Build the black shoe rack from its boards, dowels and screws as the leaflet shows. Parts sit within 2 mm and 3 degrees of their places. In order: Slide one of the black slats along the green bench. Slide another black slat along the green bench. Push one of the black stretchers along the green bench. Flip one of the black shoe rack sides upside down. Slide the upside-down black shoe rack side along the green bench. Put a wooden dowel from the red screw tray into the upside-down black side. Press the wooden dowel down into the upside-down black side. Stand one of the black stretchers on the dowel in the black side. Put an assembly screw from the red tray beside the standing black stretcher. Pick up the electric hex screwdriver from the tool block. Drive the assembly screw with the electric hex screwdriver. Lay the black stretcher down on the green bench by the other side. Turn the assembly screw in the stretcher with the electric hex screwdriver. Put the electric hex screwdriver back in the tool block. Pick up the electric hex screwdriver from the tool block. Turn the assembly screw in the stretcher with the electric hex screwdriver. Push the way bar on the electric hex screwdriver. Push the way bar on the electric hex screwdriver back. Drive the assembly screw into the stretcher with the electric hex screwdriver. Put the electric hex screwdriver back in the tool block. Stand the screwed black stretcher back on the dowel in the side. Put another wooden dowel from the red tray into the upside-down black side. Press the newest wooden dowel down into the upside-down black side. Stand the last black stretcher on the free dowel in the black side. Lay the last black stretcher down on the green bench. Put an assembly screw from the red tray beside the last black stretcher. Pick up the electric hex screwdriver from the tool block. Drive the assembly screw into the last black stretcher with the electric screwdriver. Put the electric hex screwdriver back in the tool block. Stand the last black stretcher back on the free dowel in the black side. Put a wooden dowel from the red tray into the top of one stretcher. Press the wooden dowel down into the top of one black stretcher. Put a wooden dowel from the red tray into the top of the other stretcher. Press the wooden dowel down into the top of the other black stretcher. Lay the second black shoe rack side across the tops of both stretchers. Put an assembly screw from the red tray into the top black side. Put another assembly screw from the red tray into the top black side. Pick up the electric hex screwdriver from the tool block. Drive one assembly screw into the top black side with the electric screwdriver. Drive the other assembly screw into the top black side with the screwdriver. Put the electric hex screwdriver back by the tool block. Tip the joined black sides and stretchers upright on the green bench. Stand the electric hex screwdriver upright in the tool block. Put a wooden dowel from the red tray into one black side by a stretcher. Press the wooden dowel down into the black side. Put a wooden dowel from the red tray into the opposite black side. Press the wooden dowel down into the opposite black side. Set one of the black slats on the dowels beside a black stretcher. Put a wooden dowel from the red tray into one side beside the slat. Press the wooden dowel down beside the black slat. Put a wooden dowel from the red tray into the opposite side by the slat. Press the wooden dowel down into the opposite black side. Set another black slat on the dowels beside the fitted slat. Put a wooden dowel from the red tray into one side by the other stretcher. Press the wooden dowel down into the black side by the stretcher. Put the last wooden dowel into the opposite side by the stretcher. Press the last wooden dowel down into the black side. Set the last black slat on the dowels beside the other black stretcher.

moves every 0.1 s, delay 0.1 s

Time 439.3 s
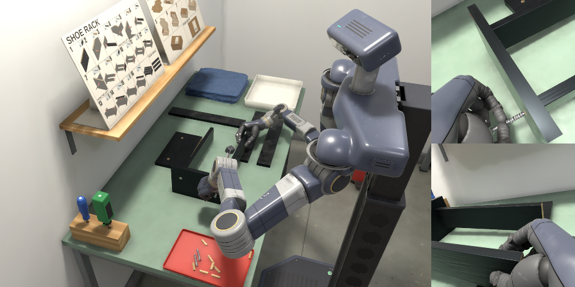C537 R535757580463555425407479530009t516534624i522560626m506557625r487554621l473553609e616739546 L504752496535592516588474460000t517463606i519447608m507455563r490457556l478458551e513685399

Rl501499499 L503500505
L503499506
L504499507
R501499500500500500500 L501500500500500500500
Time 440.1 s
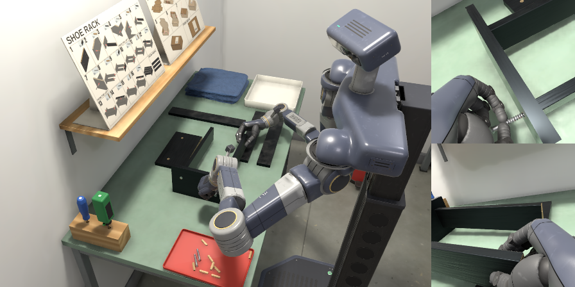C537 R535757580463555425407479530009t516534624i521560625m506557625r487554621l473553608e616739546 L504753497535592515588473461000t518463606i520447608m507455563r490457556l478458551e512686400

hold
hold
L503498499
L503497498499499501500
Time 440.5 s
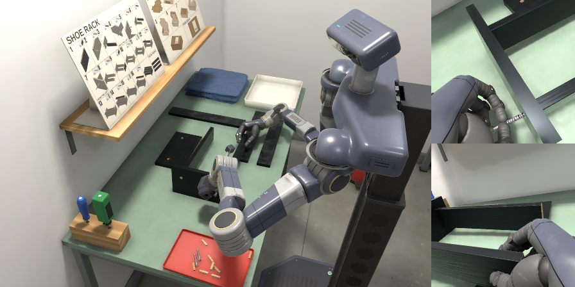C537 R535757580463555425407479530009t516534624i521559625m506557625r487554621l473553608e616739546 L504752497535592515588473461000t518463606i520447608m507455563r490457556l478458551e512686400

L503497498498497501500
L502498499498497501500
L502499500
L502499501
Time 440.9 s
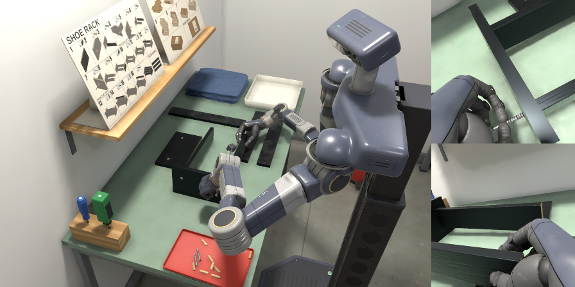C537 R535757580463555425407479530009t516534624i521559625m506557625r487554621l473553608e616739546 L505752497533593514590473464000t518463606i520447609m507455563r490457556l478458551e511686401

L503499503
Rm499485492r502489495l502500500 L503499505
L503499506
R500500498 L504498507
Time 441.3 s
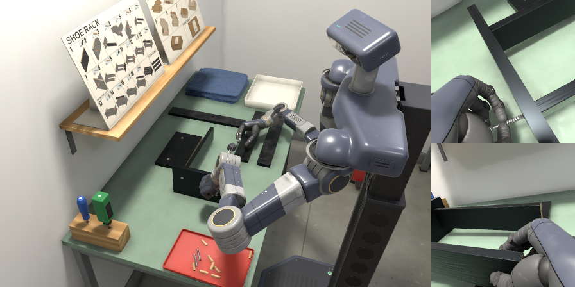C537 R535757581463555425407479530009t516534624i521559625m505557625r488554622l474554609e616739546 L505752498533593514590473464000t517463606i520447608m507455563r490457556l478458551e511686402

L505499507
R501499500r501489495l500500499 L501499500500500500500
R501499499 L500499497
Lt505490495i501511491
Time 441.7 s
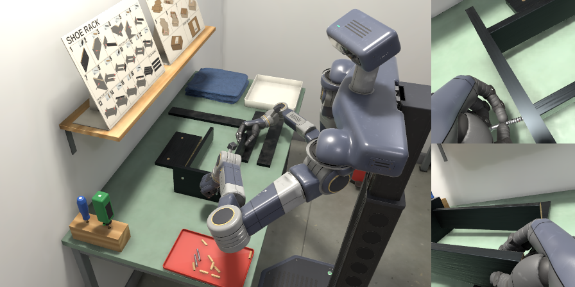C537 R535757581464555425407479530009t516534624i521559625m505557625r488554622l474555608e617739547 L506752498533593514590473464000t517463606i520447608m507455563r490457556l478458551e511687403

Rr502489494l499501500
hold
hold
Li502510493
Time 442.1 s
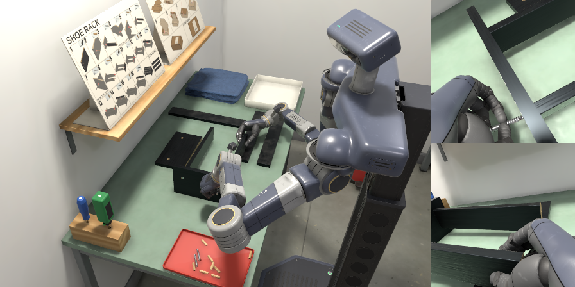C537 R535757581463555425407479530009t516534624i521559625m505557625r488554621l473555608e617739547 L506752498533593513590473464000t518463607i519448607m507455563r490457556l478458551e511687403

R501502499 L501499499
R501506499
R501507500r501490495
R500508500
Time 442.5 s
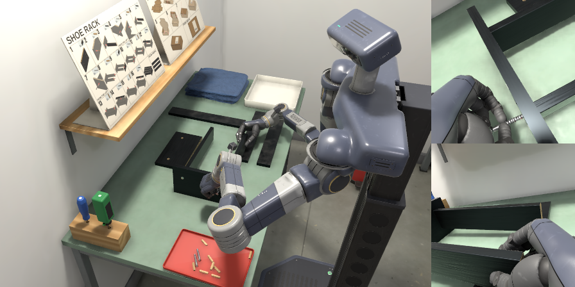C537 R535757581463554425407478530009t516535624i522560625m505557625r488554621l473556608e616739547 L506752498533593514590474464000t518463607i519448608m507455563r490457556l478458551e511687403

hold
Rt507548469i498472486m500485493r500494497
hold
L500500501501500500500
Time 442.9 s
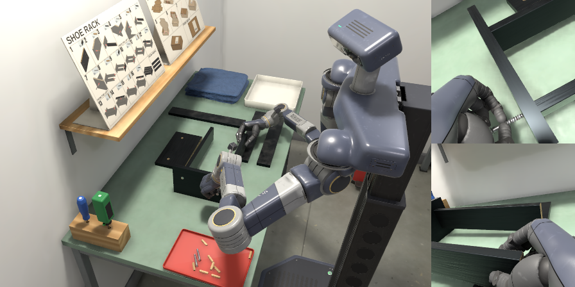C537 R535758581463554425407478530009t518535624i521560626m505557625r488555621l473556608e616739548 L506752498533593514590473465000t519463607i519448608m507455563r490457556l478458551e511687403

R500507499
hold
hold
L502500500502499499500
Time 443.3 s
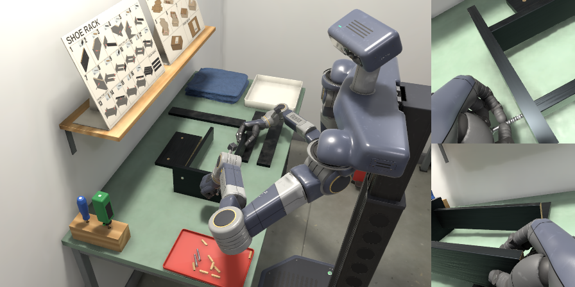C537 R535758581463555425407478530008t518535624i521560626m505558625r487555621l473556608e616739548 L506752498533593514590474464000t519463607i519448608m507455563r490457556l478458551e511687402

L503500499504499499500
hold
hold
hold
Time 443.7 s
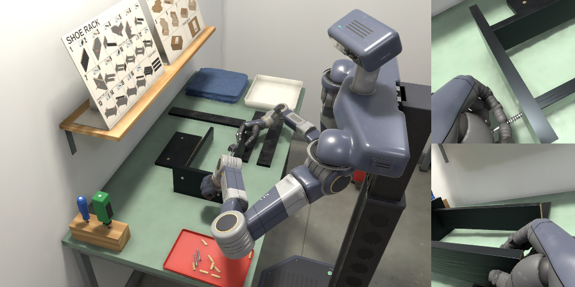C537 R535758581463555425407477530008t519536624i521560626m505558625r487555621l473556608e616739548 L506752498534592518590474464000t519463607i519447608m507455563r490457556l478458551e513688400

L500500499
L500500498
Rt504546470i498470485m499484492 L500500499500500499500
hold
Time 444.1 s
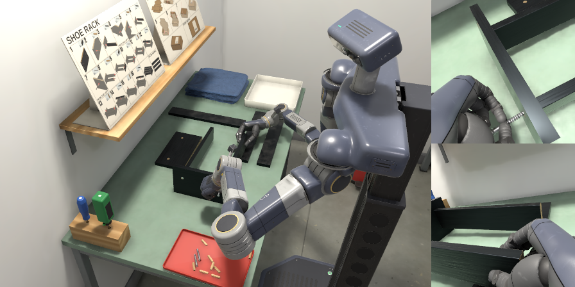C537 R535758581463555425407477530008t519536624i521560626m505558625r487555621l473556608e616739548 L506752497534592518590474464000t519463607i519448608m507455563r490457556l478458551e513688400

L500499500500500500500
hold
hold
L501500498
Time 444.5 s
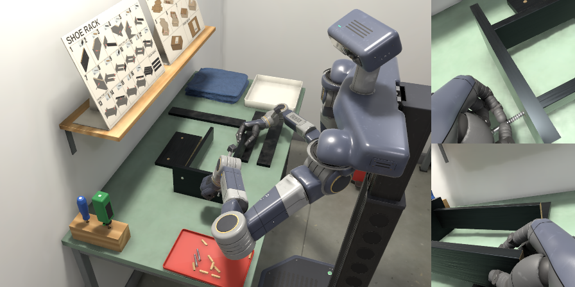C537 R535758581463554425407478530008t519536623i522561626m500557625r487555621l473556608e616739547 L506752497534592518590474464000t519463607i519448608m507455563r490457556l478458551e513688400

L502500497
hold
Rt503546471m504484492
Lt501490494
hold
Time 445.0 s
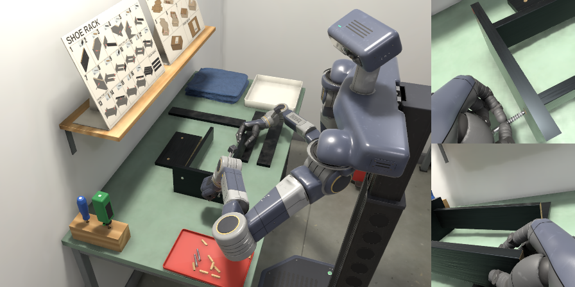C537 R535758581463554425407478530008t519536623i522561626m500557625r487555621l473556608e616739547 L507752496534592518590474464000t519463607i519448608m507455563r490457556l478458551e513688399

hold
Rt502546471m505484491 L499500501499504500500
L498500501497507501500
L498500501498505501500
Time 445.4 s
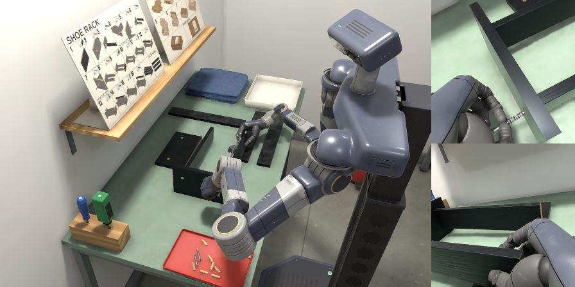C537 R535758581463554425407478530008t519536623i522561626m500557625r487555621l473556608e616739548 L507752496535592517589473462000t519463607i519448608m507455563r490457556l478458551e513688399

hold
hold
hold
Rt501546471i497469484m504483490 L501499501
L501500502
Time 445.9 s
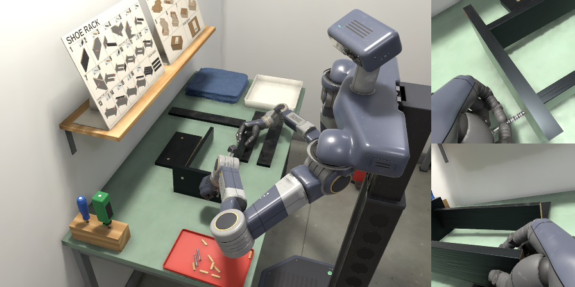C537 R535758581463554425407478530008t519536623i522561626m501557625r487555621l473556608e616739547 L506752496535593514587473459000t519463607i519448608m507455563r490457556l478458551e512687400

L502500504
Rm500485492 L502500505
L503500505
L503500506
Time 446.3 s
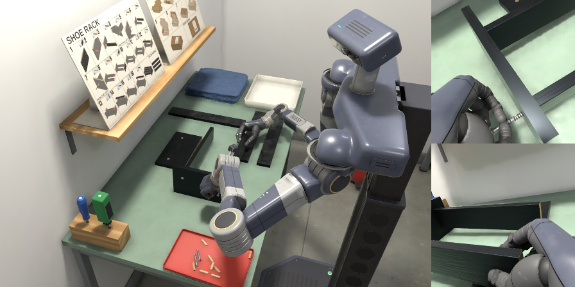C537 R535758581463555425407478530008t520536624i522560626m506557625r487555621l473556608e616739547 L506752498535593513587473459000t519463607i519448608m507455563r490457556l478458551e512687401

L503499507
R501499500500500500500 L501499500500500500500
hold
R500500500 L501499499
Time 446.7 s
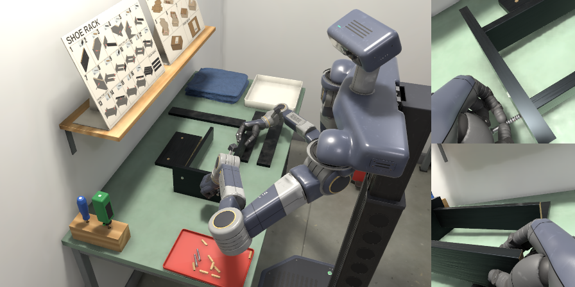C537 R535758581463555425407478530008t519536624i521560626m505557625r487555621l473556608e616739548 L506753498535593513587473459000t518463606i519448608m507455563r490457556l478458551e511688402

hold
hold
Rt499546471
R501501500
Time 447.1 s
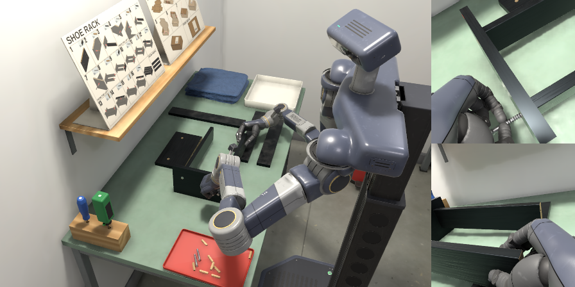C537 R535758581463555425407478530008t519536624i521560626m505557625r487555621l473556608e616739548 L506752498535593513587473459000t519463606i519448608m507455563r490457556l478458551e512688402

R501505500
R501508500
hold
hold
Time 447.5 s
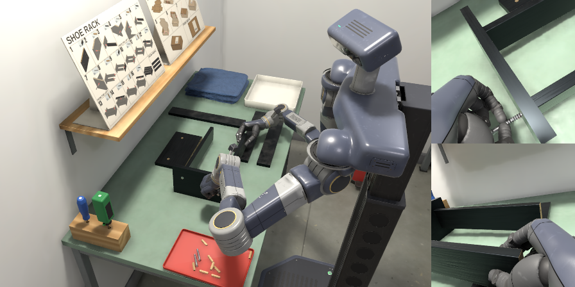C537 R535758581462554425407477530008t519536623i522561626m505558625r487555621l473556608e616739548 L507752498535593513587473459000t519463606i519448608m507455563r490457556l478458551e512687402

Rt504546470i498470485
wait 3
L500499500
hold
hold
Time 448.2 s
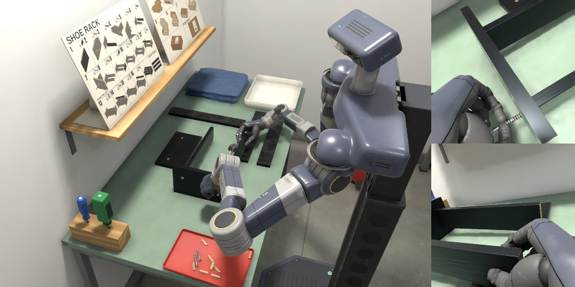C537 R535758582462554425407477529008t521536623i521561626m505558625r487555621l473556608e616739548 L506752498535593513587473459000t519463606i519448608m507455563r490457556l478458551e512687402

hold
L501499501
hold
hold
Lt500490495
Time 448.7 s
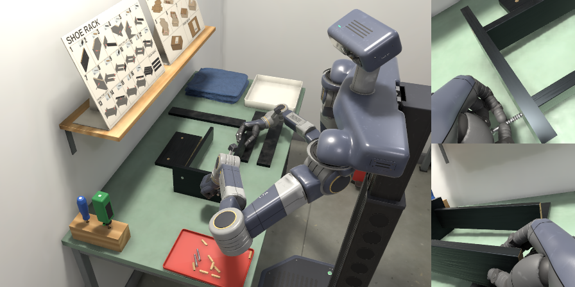C537 R535758582462554425407477529008t521536623i521561626m505558625r487555621l473556608e616739548 L506752498535593513587473459000t519463606i519448608m507455563r490457556l478458551e512687402

L501500501
L501500502
hold
hold
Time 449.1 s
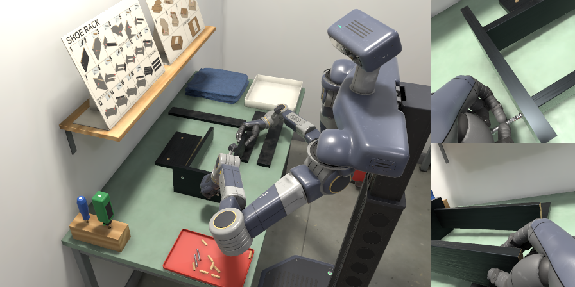C537 R535758582462554425407477529008t521536623i521561626m505558625r487555621l473556608e616739548 L506752498535593513587473459000t518463607i519447608m507455563r490457556l478458551e511688402

Rt501546470 L501499502
hold
L501499502
L502499502
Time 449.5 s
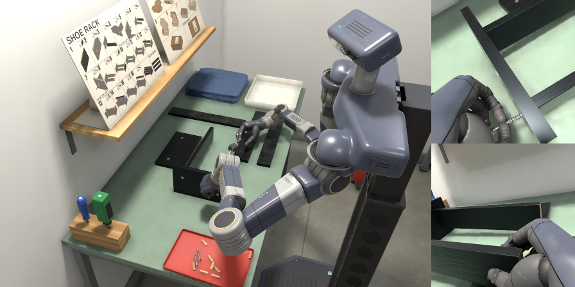C537 R535758582462554425407477529008t521536623i521561626m505558625r487555621l473556608e616739548 L506752498535593513587473459000t518463607i519447608m507455563r490457556l478458551e511688402

hold
hold
L503499503
L503500503
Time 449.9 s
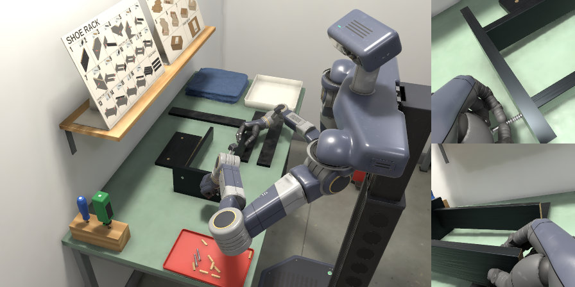C537 R535758582462554425407477529008t521536623i521561626m505558625r487555621l473556608e616739548 L506752498534593513587473459000t518463607i519447608m507455563r490457556l478458551e511688402

L502500503
hold
L502499503
Rt500545471
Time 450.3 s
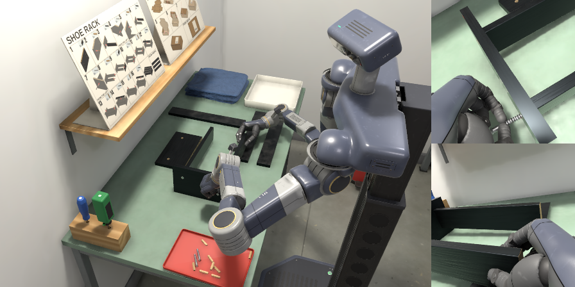C537 R535758582462554425407477529008t521536623i521561626m505558625r487555621l473556608e616739548 L506752499534593513587473459000t518463607i519447608m507455563r490457556l478458551e511688403

hold
hold
hold
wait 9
L501499499
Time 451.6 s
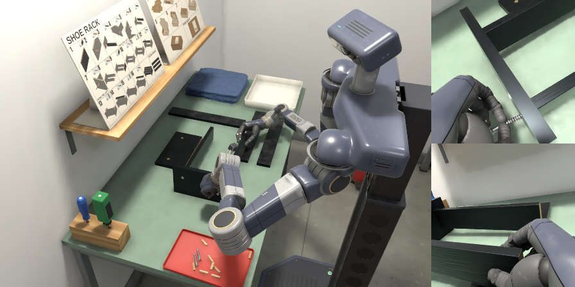C537 R535758582462554425407477530008t521536623i521561626m505558625r487555621l473556608e616739548 L507752499534593513587473459000t518463607i519447608m507455563r490457556l478458551e511688403

R500507498 L500499497
L500500497
hold
hold
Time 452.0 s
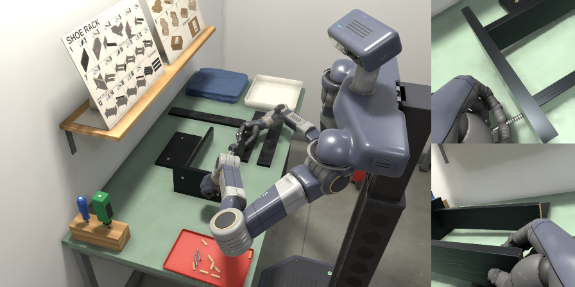C537 R535758582462554425407477530008t521536623i521561626m505558625r487555621l473556608e616739548 L507752498535593513587473459000t518463607i519447608m507455563r490457556l478458551e512688402

hold
hold
hold
Rt499545471 L499499500
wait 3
L501501500499497500500
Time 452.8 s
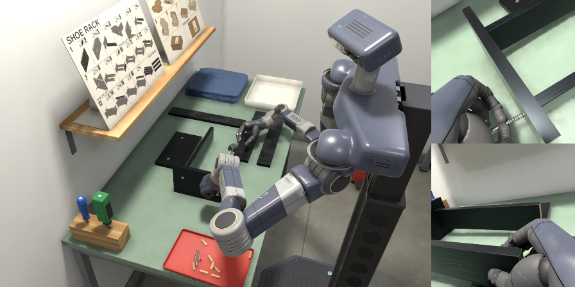C537 R535758582462554425407477530008t520536623i521561626m505558625r487555621l473556608e616739548 L506752498535593513587473459000t518463607i519447608m507455563r490457556l478458551e512688401

L502501500499494501500
L502500501499495501500
hold
L500500500
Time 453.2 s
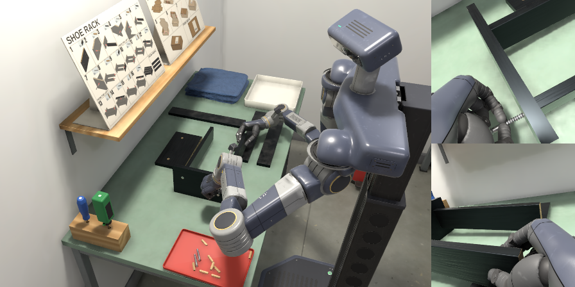C537 R535758582462554425407477530008t520536623i521561626m505558625r487555621l473556608e616739548 L507752498533593514590474465000t518463607i519447608m507455563r490457556l478458551e512689402

hold
hold
L500500501
hold
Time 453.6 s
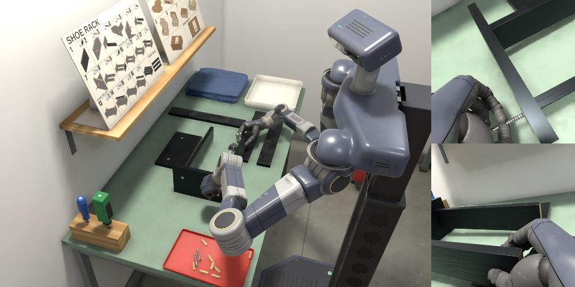C537 R535758582462554425407477530008t520536623i521561626m505558625r487555621l473556608e616739548 L506752498533593514590474465000t518463607i519447608m507455563r490457556l478458551e512689402

L501500502t501489494i502510493
L501500504
L501500505
L502500505
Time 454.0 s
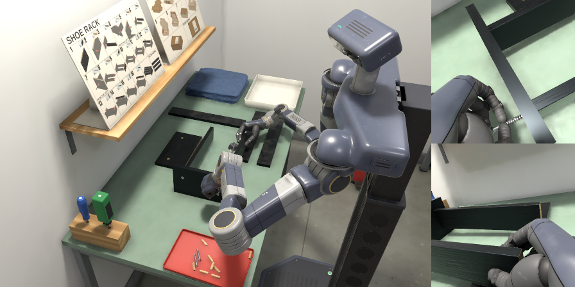C537 R535758582462554425407477530008t520536623i521561626m505558625r487555621l473556608e616739548 L506752499533593514590474465000t518463607i520447608m507455563r490457556l478458551e511689403

L503500507
R501500501500500500500 L501500500500500500500
L500499496500500500500
L500499497
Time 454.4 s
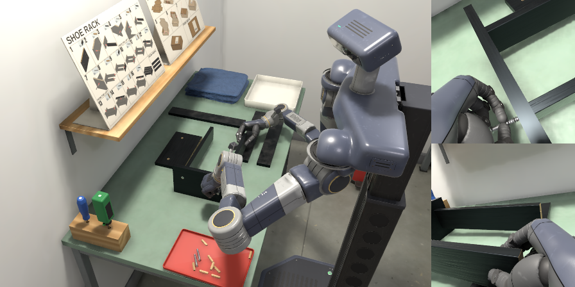C537 R535758582463554425407476529008t520536623i521561626m505558626r487555621l473556608e616739548 L506753499533593514590473465000t518463607i520447608m507455563r490457556l478458551e511689404

hold
Rt499545471
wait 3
L501499499500499500500
L501499498499495501500
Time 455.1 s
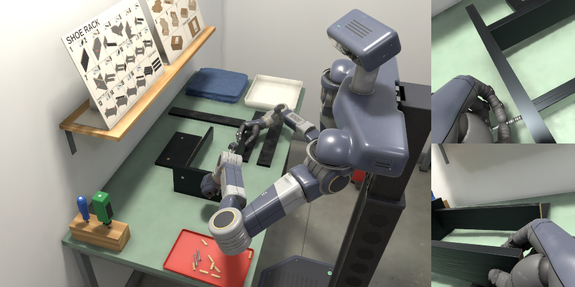C537 R535758582462554425407476529008t519536623i521561626m505558626r487555621l473556608e616739548 L506752499533593514590474465000t518463607i520447608m507455563r490457556l478458551e511689403

L501499497497491501500
L502499498498493501500
hold
hold
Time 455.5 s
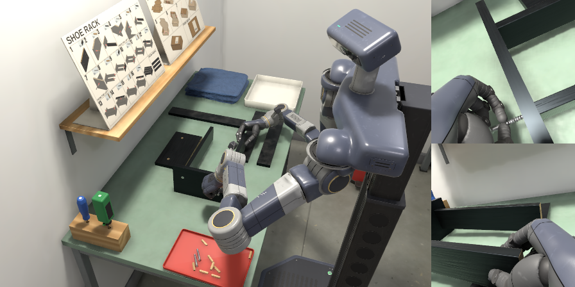C537 R535758582462554425407476529008t519536623i521561626m505558626r487555621l473556608e616739548 L507752498530594515593474474000t518463607i520447608m507455563r490457556l478458551e511690405

hold
L500500500
L500501501
L501501502
L502500502
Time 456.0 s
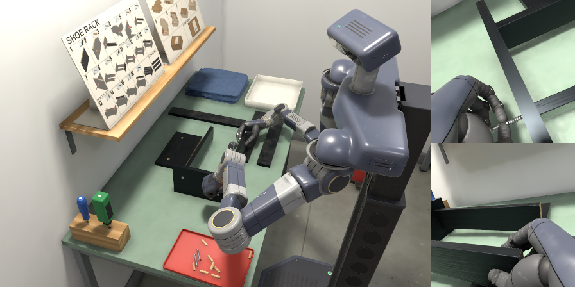C537 R535758582462554425407476529008t519536623i521561626m505558626r487555621l473556608e616739548 L506753498530594515593474474000t518463607i520447608m507455563r490457556l478458551e511690405

L502499502
L502499503
hold
L501500501
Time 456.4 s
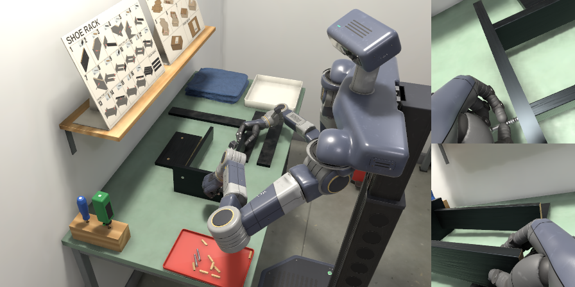C537 R535758582462554425407476529008t519536623i521561626m505558626r487555621l473556608e616739548 L507752499530594515593474474000t518463607i520447608m507455563r490457556l478458551e511691406

hold
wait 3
L501500501
L501500503
L502500504
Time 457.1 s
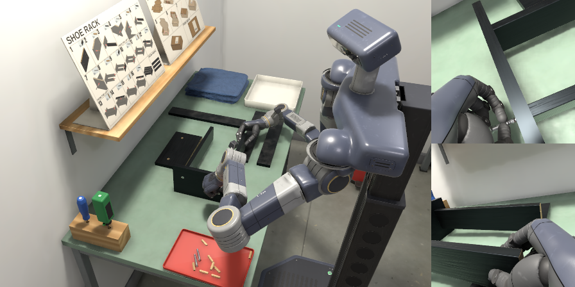C537 R535758582462554425407476529008t519536623i521561626m505558626r487555621l473556608e616739548 L507753500530594515593474474000t518463607i520447608m507455563r490457556l478458551e511691407

L502500505
L502500505
L502500503
hold
